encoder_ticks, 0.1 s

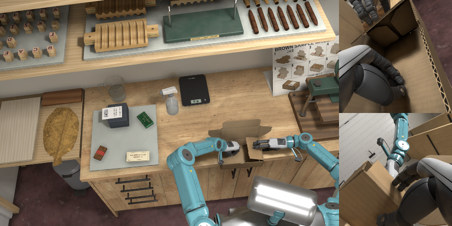R joints 48 42 -58 76 -35 54 77, 495 -116 76, 18 67 -72, 1 73 69, 62, tips 15 9 124, 22 87 125, 4 85 125. L joints 100 15 -135 80 -34 14 130, 507 25 16, 1 -3 -100, -33 94 -3, 3, tips 16 -38 122, 21 -56 124, 5 -57 124. Torso joints 383. Base. Camera -240 290 1676, 54 2 -84, -8 -99 -8
2589,2528,1392,2911,1646,2659,2927,62,15,9,124,22,87,125,4,85,125,3186,2218,513,2956,1666,2208,3525,3,16,-38,122,21,-56,124,5,-57,124,383,0,0,2048

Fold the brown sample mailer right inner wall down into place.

2624,2503,1358,2861,1623,2693,2957,61,15,9,124,22,85,126,4,85,125,3166,2217,518,2944,1662,2208,3515,2,15,-39,123,21,-56,124,5,-57,125,383,0,0,2048
